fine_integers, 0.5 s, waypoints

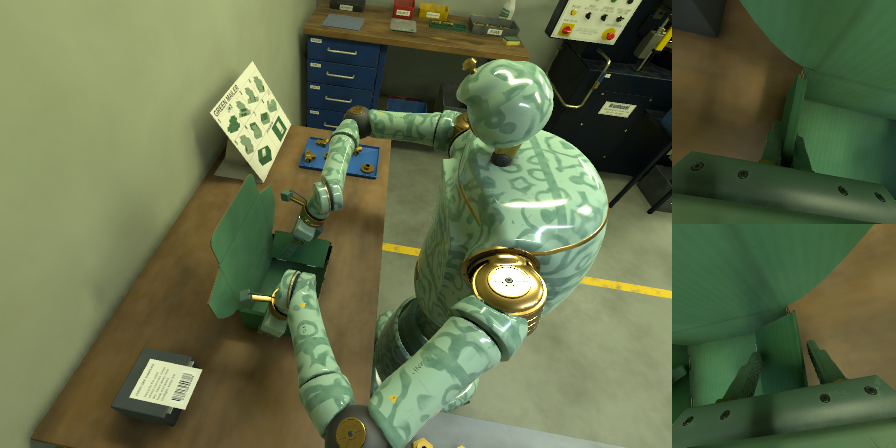R 518 -11 865, 46 11 -88, 1 -99 -11, 62. L 522 219 832, 41 -1 -91, -4 -100 0, 8. Base. Camera 345 559 1609, 6 -67 -74, -98 -16 7
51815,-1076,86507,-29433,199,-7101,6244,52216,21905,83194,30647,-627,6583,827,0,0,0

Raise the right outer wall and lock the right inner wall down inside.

51392,-2387,83927,-31712,978,-7583,2478,52274,21878,83159,30575,-583,6733,0,0,-2,-1
